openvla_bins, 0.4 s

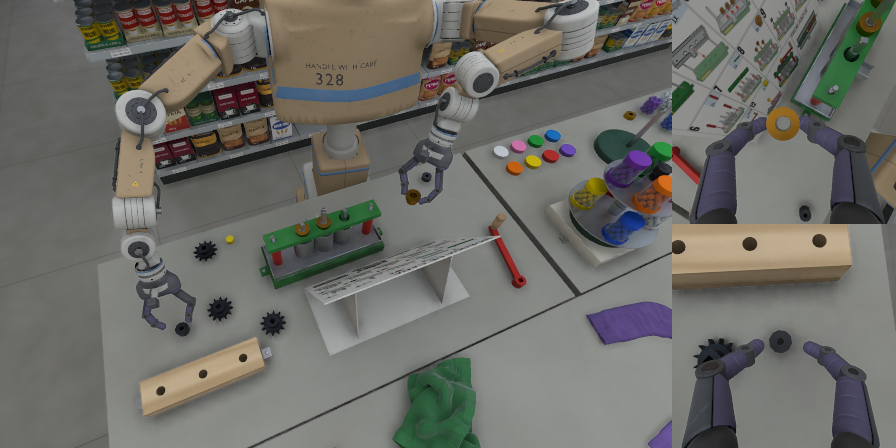R -401 241 885, 10 86 51, -96 22 -18, 45, tips 0 -31 146, 0 31 147. L 199 -76 911, -29 79 54, -81 -51 30, 32, tips 0 24 146, 0 -25 146. Base. Camera 944, 3 -54 -84

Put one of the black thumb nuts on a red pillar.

128 128 128 128 128 128 92 128 128 128 128 128 128 56 127 113 125 146 156 35 128 128 128 128 128 128 128 128 128
